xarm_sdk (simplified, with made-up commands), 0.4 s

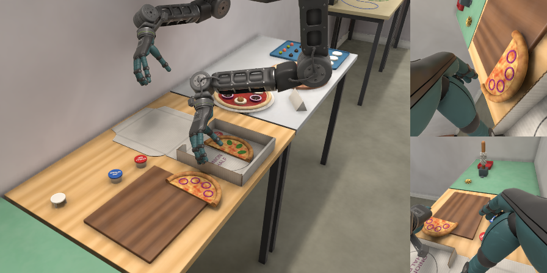R 282 -123 276, -20 54 -82, 93 36 2, 96, tips 15 -12 123, 21 106 124, 4 106 125, -13 107 122. L 273 162 107, -17 55 -82, -94 -34 -3, 96, tips 15 14 122, 21 -106 124, 4 -107 125, -12 -108 121. Base. Camera 870 926 811, -50 -66 -55, -80 60 0
right.set_servo_cartesian([282.3, -123.2, 275.6, 178.8, -35.2, 111.9])
right.set_gripper_position(850)
right.move_thumb(14.9, -12.0, 123.1)
right.move_index(21.1, 105.7, 124.2)
right.move_middle(3.9, 106.3, 125.3)
right.move_ring(-12.6, 106.7, 121.6)
left.set_servo_cartesian([272.8, 162.1, 106.9, -177.9, 35.2, -68.8])
left.set_gripper_position(850)
left.move_thumb(14.8, 14.0, 122.3)
left.move_index(20.8, -105.9, 124.1)
left.move_middle(4.0, -107.5, 124.8)
left.move_ring(-12.3, -108.4, 121.1)
base.move(0.0, 0.0, 0.0)

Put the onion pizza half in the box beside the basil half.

right.set_servo_cartesian([282.2, -123.1, 275.6, 178.8, -35.2, 111.9])
left.set_servo_cartesian([309.5, 180.9, 103.5, -177.2, 35.2, -69.2])
left.move_thumb(14.9, 14.1, 122.8)
left.move_index(21.4, -107.4, 123.9)
left.move_middle(4.0, -108.0, 124.6)
left.move_ring(-12.2, -107.6, 120.9)
